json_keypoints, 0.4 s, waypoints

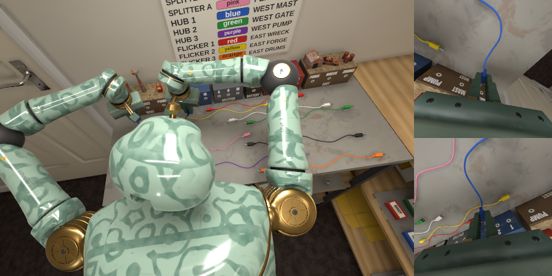R 563 -31 93, 16 -5 -99, 31 95 0, 11. L 567 176 91, 16 5 -99, -30 96 0, 11. Base. Camera 68 -95 692, 51 2 -86, -13 -99 -9
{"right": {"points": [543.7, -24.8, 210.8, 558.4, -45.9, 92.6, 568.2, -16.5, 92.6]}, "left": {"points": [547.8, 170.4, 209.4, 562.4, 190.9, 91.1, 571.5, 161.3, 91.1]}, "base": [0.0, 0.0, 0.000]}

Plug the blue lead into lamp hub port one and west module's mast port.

{"right": {"points": [564.2, 1.9, 191.6, 585.7, -8.6, 73.6, 586.2, 11.8, 73.7]}, "left": {"points": [568.1, 154.1, 189.9, 588.4, 164.1, 71.6, 588.6, 144.1, 71.6]}, "base": [0.2, 0.0, 0.000]}
